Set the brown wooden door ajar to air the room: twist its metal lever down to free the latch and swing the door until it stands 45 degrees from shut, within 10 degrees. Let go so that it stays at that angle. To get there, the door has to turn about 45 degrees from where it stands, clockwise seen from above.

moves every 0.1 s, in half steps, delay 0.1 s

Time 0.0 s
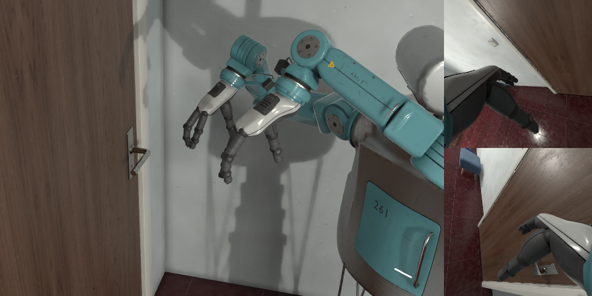C528 R501658560500600500416500445096t515488623i521606624m504606625e543658622 L520626472500600500584500555096t515512623i521394624m504394625e590599436

hold
Rt507504501i500503499m500501500
Rt537527501i501509496m500509499
Rt558557487i503525486m500522495
Rt551582467i505531479m500539482
Rt511589453i505530475m500536479
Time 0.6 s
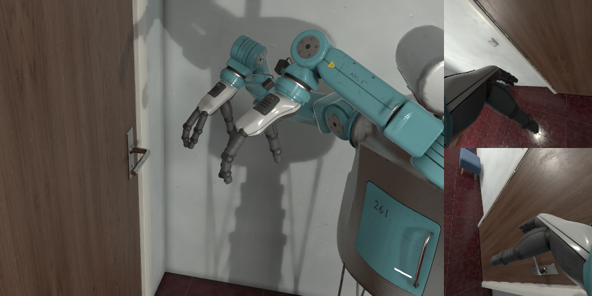C528 R501658560500600500416500445090t551511624i522615620m504616624e543658622 L520626472500600500584500555096t515512623i521394624m504394625e590599436

Rt486563463i503515485
Ri501505495m500508493
Rt489510494i500499500m501500499
Rt496503499i499481511m501488509
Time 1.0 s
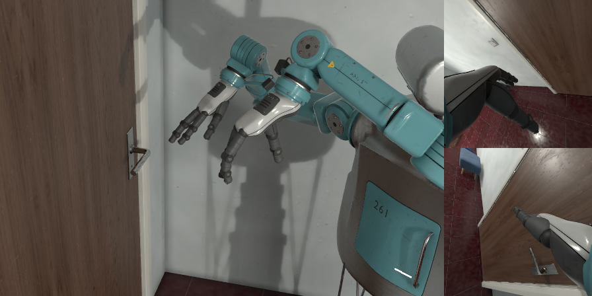C528 R501658560500600500416500445033t563598578i526640601m504652604e543658622 L520626472500600500584500555096t515512623i521394624m504394625e590599436

Rt501498502i497457512m501464516
Rt503496503i497448503m500445509
Rt502497503i498461493m500448498
Rt503497502
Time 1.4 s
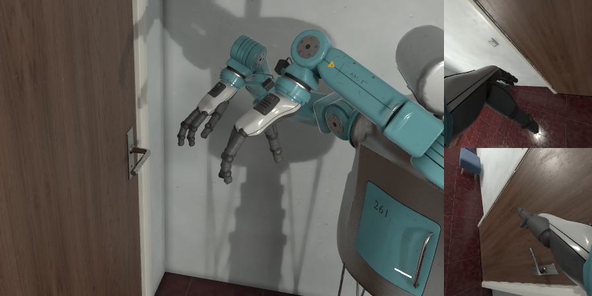C528 R501658560500600500416500445000t561599578i524599613m505616620e543658622 L520626472500600500584500555096t515512623i521394624m504394625e590599436

Ri500494496
Rm500496498
Rt501499500
Lt507496501i500497499m500499500
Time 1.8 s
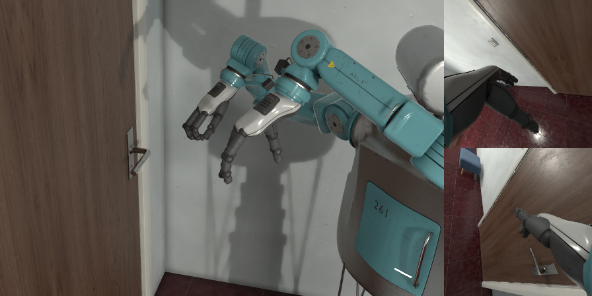C528 R501658560500600500416500445000t564596580i523581605m505585611e543658622 L520626472500600500584500555096t515512623i521394624m504394625e590599436

Lt537474501i501491496m500491499
Lt558443487i503475486m500478495
Lt551418467i505470479m500461483
Lt511411453i505470475m500464479
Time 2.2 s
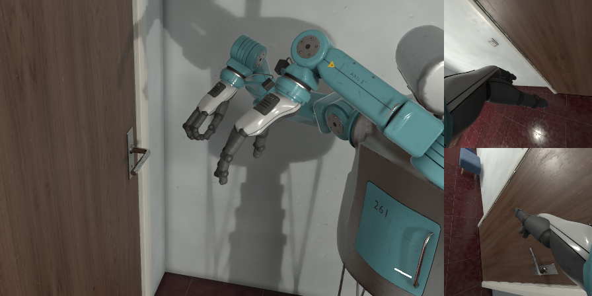C528 R501658560500600500416500445000t564596580i523581605m505584611e543658622 L520626472500600500584500555083t564477620i523379617m504378623e590599436

Lt486436463i503484484
Li501495495m500491491
Lt487488493i500501501m500498498
Lt496497499i499518510m501511508
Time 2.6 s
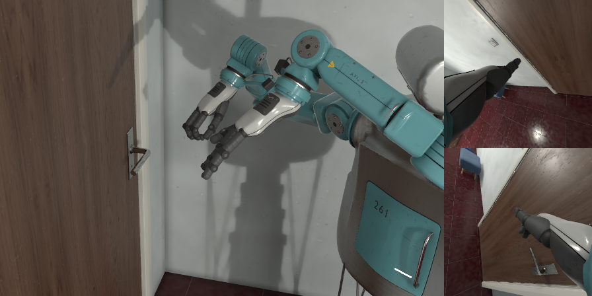C528 R501658560500600500416500445000t564596580i523581605m505584611e543658622 L520626472500600500584500555030t562400576i526361603m504348603e590599436

Lt502502502i498540510m501536517
Lt504505503i497551501m501557511
Lt504505504i498538492m500551498
Lt503504502i499519492m500532492
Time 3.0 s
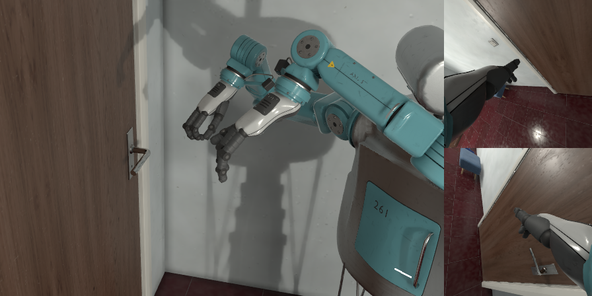C528 R501658560500600500416500445000t564596580i523581605m505584611e543658622 L520626472500600500584500555000t562401578i523408611m505395619e590599436

Li500506496
Lm500505498
hold
R495502503500502502500
R491508506499506504500
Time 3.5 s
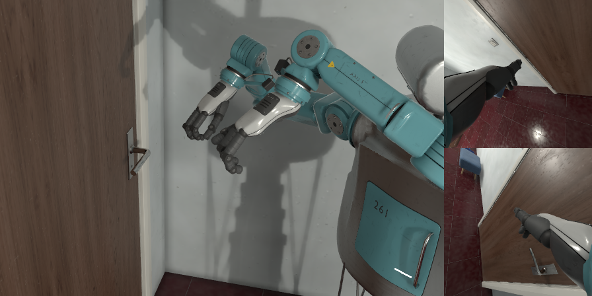C528 R501658560500600500416500445000t564596580i523581605m505584611e543658622 L520626472500600500584500555000t564404580i523419605m505416611e590599436

R481516513500512510500
R470524519499518516500
R461528525498522520500
R454532530498526522500
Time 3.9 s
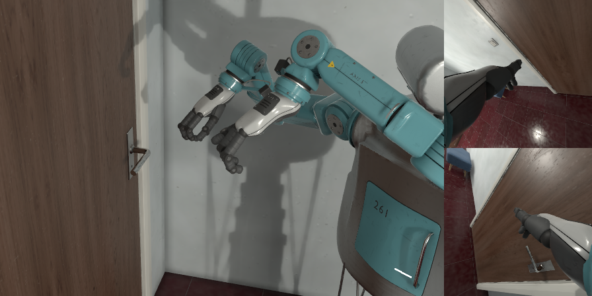C528 R497661562493600499412494452000t564596580i523581605m505584611e545663622 L520626472500600500584500555000t564404580i523419605m505416611e590599436

R452534529500528522500
R450534529499528524500
R450532529499528524500
R448530529497530524500
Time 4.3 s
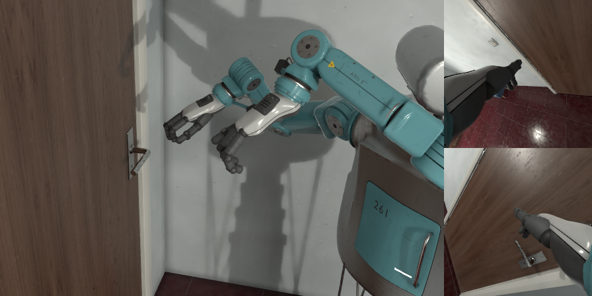C528 R486668568477597501407478471000t564596580i523581605m505584611e551673621 L520626472500600500584500555000t564404580i523419605m505416611e590599436

R446528528497530524500
R446528528499528524500
R446530526499528524500
R444528526499528524500e506520489
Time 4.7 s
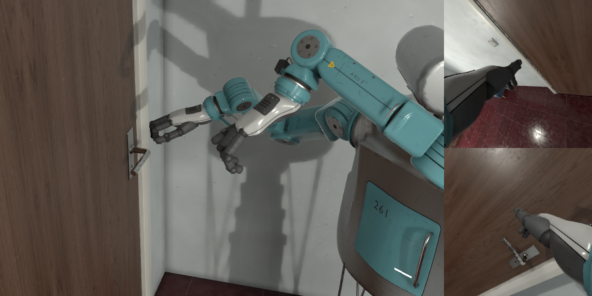C528 R474674574462592506408462491000t564595580i523581605m505584611e555679619 L520626472500600500584500555000t564404580i523419605m505416611e590599436

R443528524497528524500e499520485
R443530522497528524500e494524480
R445536520497528524500
R450542517499528524500
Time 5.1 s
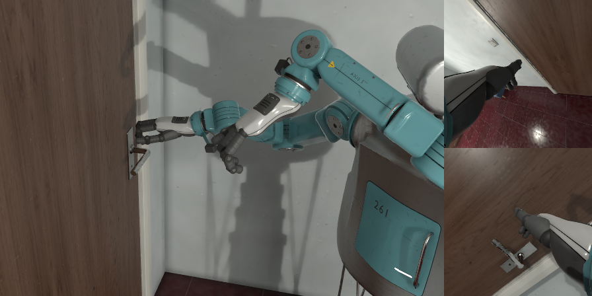C528 R461680580449585514416447511000t564595580i523581605m505584611e555683616 L520626472500600500584500555000t564404580i523419605m505416611e590599436

R461550513499526524500
R474556507498522520500
R485558503500514512500e510534467
R492554500501506506500e512520482
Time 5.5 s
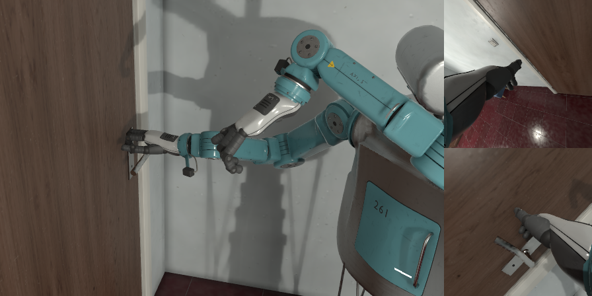C528 R452690583439576524429435527000t564595580i523581605m505584611e555693607 L520626472500600500584500555000t564404580i523419605m505416611e590599436

R496546501
R498538502
R500526500
R500518500
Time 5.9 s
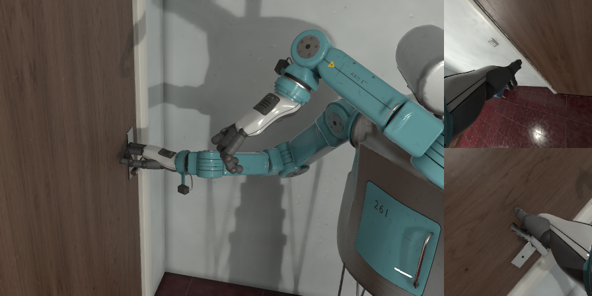C528 R451700583438574526431433528000t564595580i523581605m505584611e558696604 L520626472500600500584500555000t564404580i523419605m505416611e590599436

R500508500
R500504500
hold
hold
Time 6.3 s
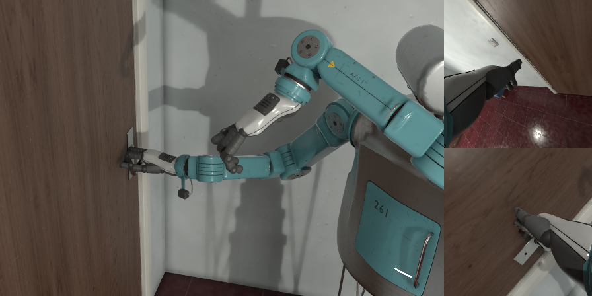C528 R451702583438574525431433528000t564596580i523581605m505584611e558697604 L520626472500600500584500555000t564404580i523419605m505416611e590599436

Ri500498499m500498499
R504500499i499487493m500486492
R507500497m500486492
Ri500488492m500487491
R500500500i500490491m500488490
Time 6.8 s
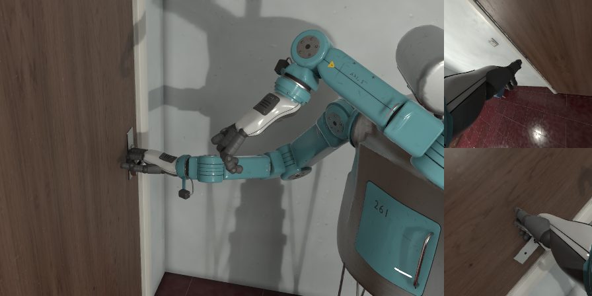C528 R452703583438574525431433528000t564596580i522570599m505573605e559697604 L520626472500600500584500555000t564404580i523419605m505416611e590599436

R497504504509502498500i500491491m500490490
R497510506517502495500i500492490m500491489
R498516510523500494500i500494490m500493489
R498518512528500493500i500494490m500493489
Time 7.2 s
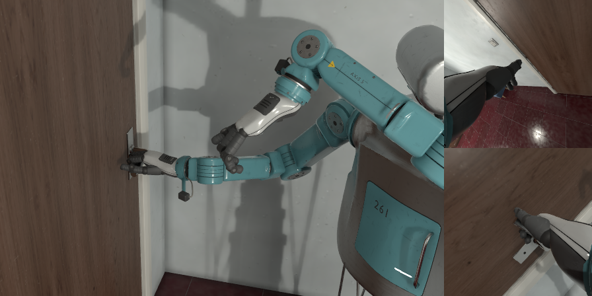C528 R452703583439574530431432525000t564596580i522559589m505560593e558697604 L520626472500600500584500555000t564404580i523419605m505416611e590599436

R499518514532500492500i500501502m500493488
R499518516532500492500m500493488e491486513
R499518518532500492500m500495488
R499518518530500492500i500499499m501500500
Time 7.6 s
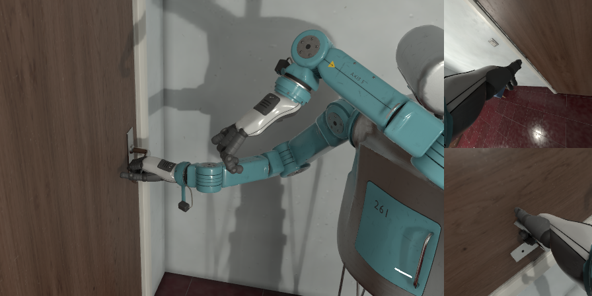C528 R452707587442568546427432509000t564596579i522556586m505551578e557695606 L520626472500600500584500555000t564404580i523419605m505416611e590599436

R501518516530500492500i500499498m501500500
R503516517530500493500m500500499
R503512515525500495500i500498497m499500498
R504510511517502495500m499500498
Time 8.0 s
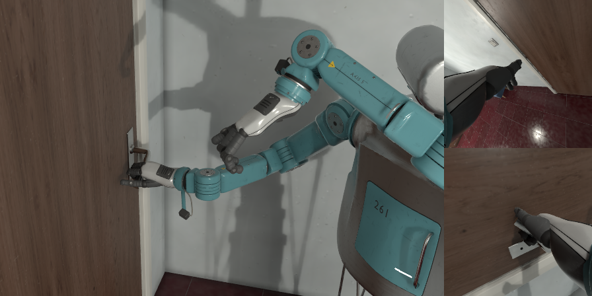C528 R452709591446559560424435494000t564596580i522556585m506550574e556693607 L520626472500600500584500555000t564404580i523419605m505416611e590599436

R511506504511502498500i500498497m500500498
R519502496502504498500i500499497m500500497
R536500484494506501500i500499497
R552496473485510505500i500499497m500500497
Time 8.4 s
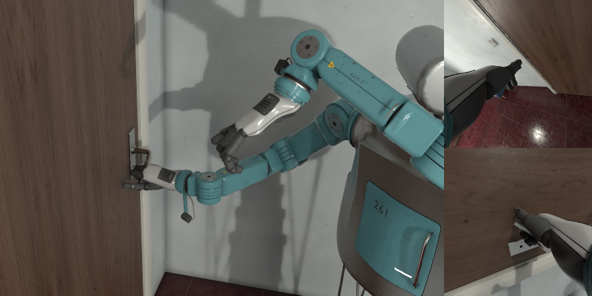C528 R454710592448555566422438490000t564596579i522554583m505551572e556693608 L520626472500600500584500555000t564404580i523419605m505416611e590599436

R564492461476512508500e532528484
R572488453469514510500i500499497e533532476
R573488449469514512500m500500498e535536466
R573486447469516512500i500499497m500500498e535538458
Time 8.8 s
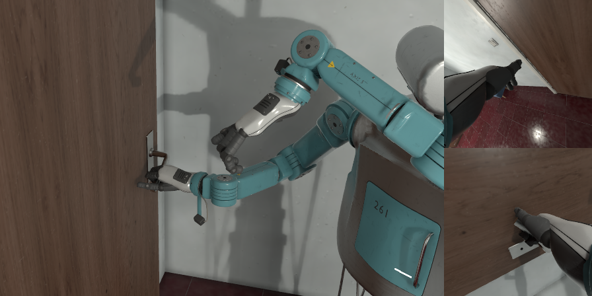C528 R467709585451562560425434507000t564596579i522553581m505551570e563698604 L520626472500600500584500555000t564404580i523419605m505416611e590599436

R572484444469516514500m500500498e531538453
R568482444469516514500i500499497m500500498
R568482444469516514500m500500498
R566482441471516515500i500499497m500500498
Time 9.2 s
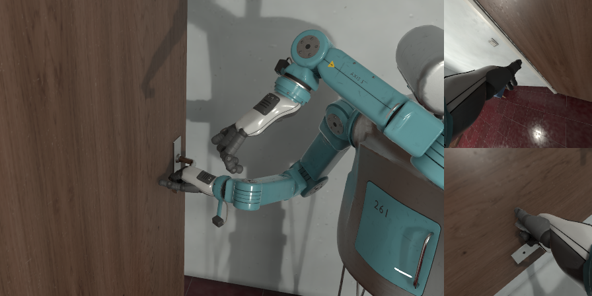C528 R482705574450571550433432530000t564596579i522551579m505551568e570706595 L520626472500600500584500555000t564404580i523419605m505416611e590599436

R566486443479516512500m500500498e537536422
R565490445486516508500i500499497m500500498e550534410
R561496448493516503500m500500498e544524419
R554498453500514502500i500499497m500500498e528514436
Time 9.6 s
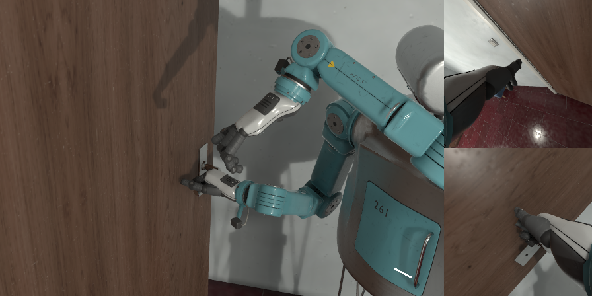C528 R496703562449574544443433548000t564596580i522549577m505551567e579713580 L520626472500600500584500555000t564404580i523419605m505416611e590599436

R546500460502512500500m500500498
R535500466500510498500i500499497m500500498e524508452
R523500476m500500498e518504459
R513500484500506498500i500499497m500500498
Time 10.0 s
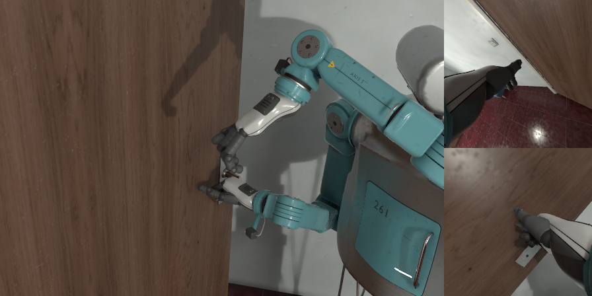C528 R507702554452574547448433553000t564596580i522548574m505550565e585715569 L520626472500600500584500555000t564404580i523419605m505416611e590599436

R505502493m500500498
Ri500500497
R498500498i500500497m500500498
hold
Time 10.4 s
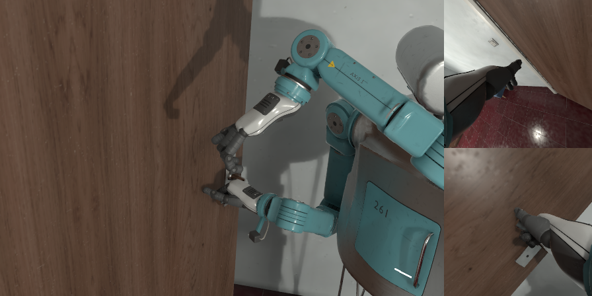C528 R509702553453574548449433553000t564596580i522546572m505550564e587716566 L520626472500600500584500555000t564404580i523419605m505416611e590599436

R498500498500500500500
R501498496i500502508m500500510
R503496494i500515522m500512534
R507496493i501532533m500530544
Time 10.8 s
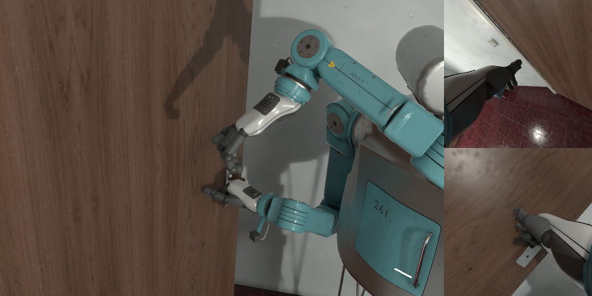C528 R509702552453574548448433553000t564596580i522546572m505549565e587716566 L520626472500600500584500555000t564404580i523419605m505416611e590599436

R509496494i501532525
R509496494i501522512
R509496494i501509503m500513504
R507494493 L500506508500504502500
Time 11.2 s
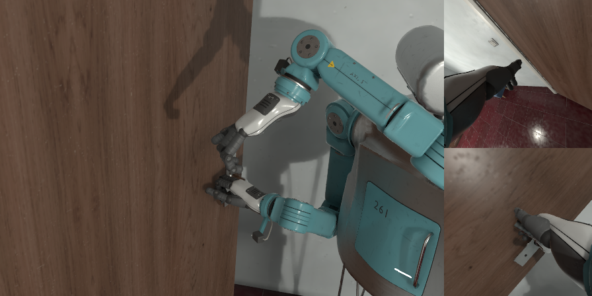C528 R511701551454574548448433553000t564596580i523578604m505577609e588716565 L520626472500600500584500555000t564404580i523419605m505416611e590599436

R507492493i500501500 L503514517501510506500e506496491
R505482495 L504526531502516511500e515488487
R505470497 L506536542502522513500e511494484
R505460497 L508544552503526515500e501508482
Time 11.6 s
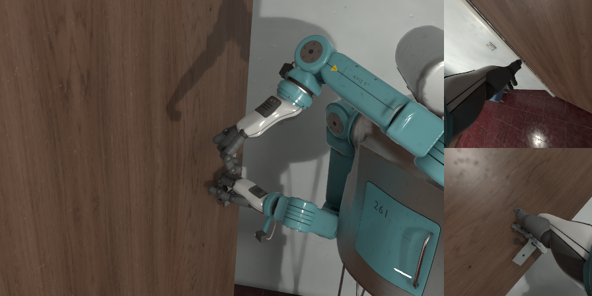C528 R513699550454574548448433553000t564596580i523580605m505584611e588716563 L520629476496600500587503549000t564404580i523419605m505416611e592598435

R505456497 L507550558503530517500e496518481
R505470497507502507500 L507552560503532519500e491524484
R505486497513504515500 L507550560503532519500e490524488
R506496499518504522500 L507550560504532519500
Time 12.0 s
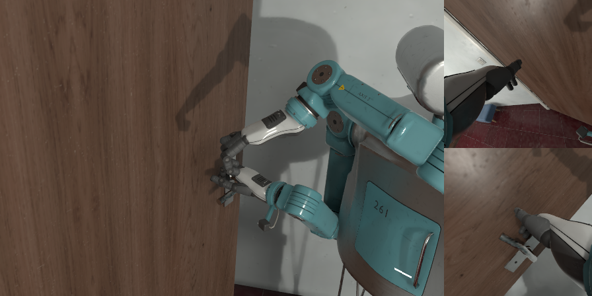C528 R514691549452573550450431553000t564596580i523580605m505584611e585716559 L521639488484599503594514530000t564405580i523419605m505416611e591600431

R507496503522506525500 L505548560504532519500
R507496507525508527500 L503548560505532517500
R508496514526508525500 L502550562503530517500
R510498522526510525500 L502550562503530519500
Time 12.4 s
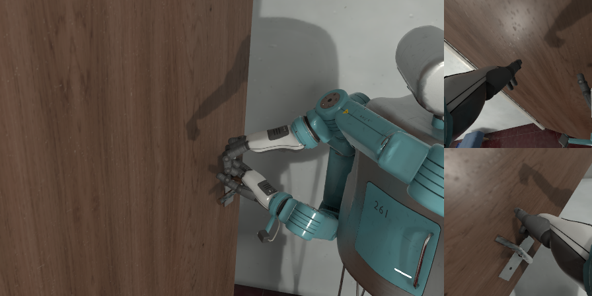C528 R515689550443555562466416543000t564596580i523580605m505584611e586716565 L521649501472595511596527507000t564405580i523419605m505416611e588607430

R513498529526510523500 L502548564503532519500
R519498538526512521500 L501548561503532519500e472564507
R526500548526514521500e517486552 L499548561504532519500e472578507
R534502557527514517500e537484552 L497548560504532519500e474592507
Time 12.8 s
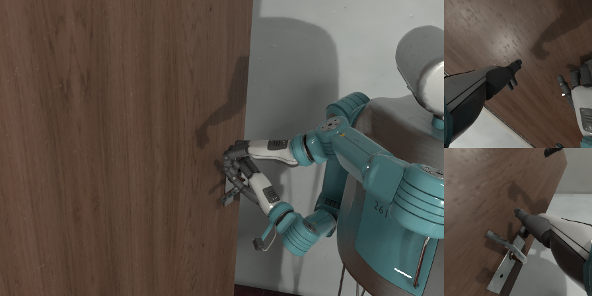C528 R518688557441531574485405527000t564596580i523580605m505584611e586714575 L521659515463591519591540486000t564405580i523419605m505416611e582617432

R543506565528516513500e558482548 L496546562503532519500e478604510
R554508571527518509500e570474548 L494546562503532519500e485610515
R561512575523518506500e579466544 L490546561504532519500e492608519
R567516576520516500500e584460540 L486546561504530519500e497596524
